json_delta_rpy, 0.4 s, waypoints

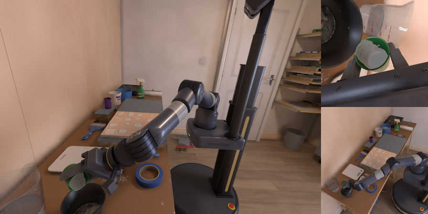R 629 566 129, 85 4 -52, 44 47 76, 53. Base. Camera 410 901 484, -4 -94 -34, -100 2 7

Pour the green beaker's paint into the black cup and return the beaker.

{"arm": {"position": {"x": 0.4, "y": -8.5, "z": 3.9}, "rotation": {"roll": 23.0, "pitch": 15.4, "yaw": -5.6}, "grip": 0.45}, "base": {"forward": 0.0, "left": -0.2, "turn_left": 0.0}}
